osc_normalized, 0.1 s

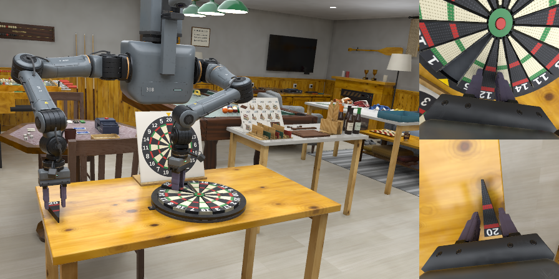R 401 -512 37, 6 0 -100, 2 -100 0, 42. L 390 -50 48, -1 -1 -100, 59 -80 0, 31. Base. Camera 1705 -656 586, -85 48 -23, 47 88 7

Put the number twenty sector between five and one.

[-0.001, 0.000, -0.014, 0.000, 0.000, 0.000, 0.10, 0.002, -0.001, -0.002, 0.006, -0.007, 0.000, 0.43, 0.000, 0.000, 0.000]
